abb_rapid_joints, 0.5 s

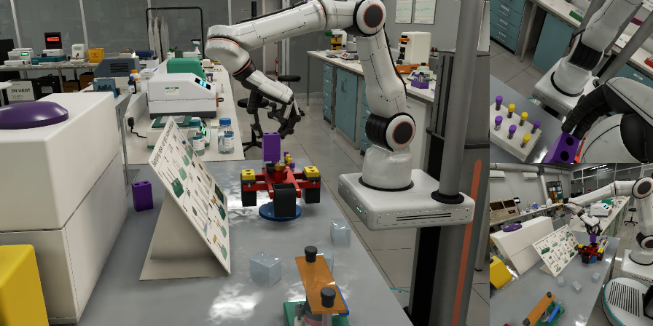R joints -14 14 90 -65 153 129, 444 62 1062, 0 -15 -99, -100 -4 1, 43, tips 21 33 176, 33 98 178, 9 97 178, -14 61 79, -31 59 72. Torso joints 449. Base. Camera 652 1279 1374, -10 -94 -31, -99 11 -2
MoveAbsJ [-13.8,13.8,89.6,-64.7,153.5,129.5], vmax, fine, tool0;
g_MoveTo 43.5;
Set_thumb [21.4,32.7,176.4];
Set_index [33.3,97.8,177.7];
Set_middle [8.8,97.3,177.8];
Set_ring [-14.1,61.3,79.3];
Set_little [-31.2,59.4,72.2];
Set_torso [449.0];
Set_base [0.0,0.0,0.0];

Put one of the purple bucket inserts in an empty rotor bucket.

MoveAbsJ [-13.6,12.8,91.2,-59.0,150.9,137.0], vmax, fine, tool0;
g_MoveTo 28.5;
Set_thumb [21.4,50.7,172.4];
Set_index [32.5,90.5,176.0];
Set_middle [8.1,87.5,175.0];
Set_ring [-14.3,61.7,78.9];
Set_little [-30.7,59.3,72.3];
